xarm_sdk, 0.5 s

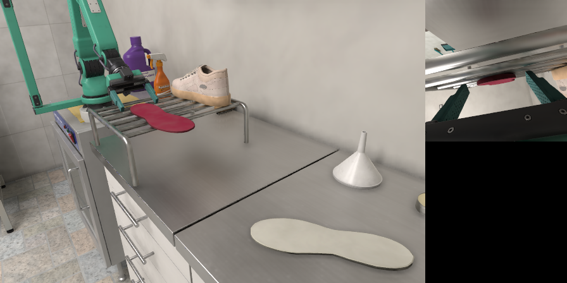R 454 1 154, 85 0 -53, 0 100 0, 102. Camera 1320 -330 426, -75 52 -42, 59 81 -5
arm.set_servo_cartesian([454.4, 1.4, 154.4, 179.9, 58.3, -180.0])
arm.set_gripper_position(784)

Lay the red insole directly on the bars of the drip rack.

arm.set_servo_cartesian([496.7, 1.9, 158.7, 180.0, 46.0, -179.8])
